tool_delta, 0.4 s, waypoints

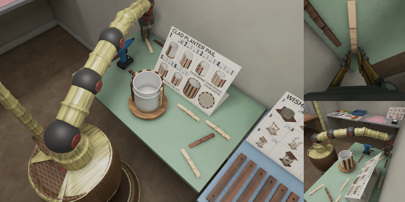R -41 978 1171, -5 99 14, -95 0 -30, 19. Base. Camera 1001, 0 83 55, 100 0 0

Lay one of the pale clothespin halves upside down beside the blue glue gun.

R506546353500500500499
